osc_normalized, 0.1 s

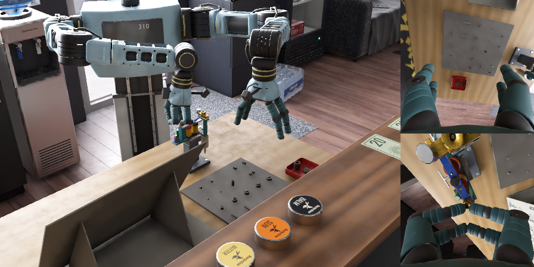R 366 101 975, 3 -19 -98, 99 17 0, 4, tips 19 -10 108, 19 10 108, -19 6 107, -19 -6 107. L 559 318 1060, 0 0 -100, -72 -69 0, 112, tips 18 66 131, 19 -66 131, -19 -66 131, -19 66 131. Base. Camera 1593 21 1639, -86 11 -49, 14 99 -3

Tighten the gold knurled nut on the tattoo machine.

[-0.025, 0.013, 0.000, 0.001, 0.001, -0.322, 1.00, 0.000, 0.000, 0.000, 0.000, 0.000, 0.000, 0.000, 0.000, 0.000, 0.000, 0.000, 0.000, 0.000, 0.000, 0.000, 0.000, 0.000, 0.000, -1.00, 0.000, 0.000, 0.000, 0.000, 0.000, 0.000, 0.000, 0.000, 0.000, 0.000, 0.000, 0.000, 0.000, 0.000, 0.000]
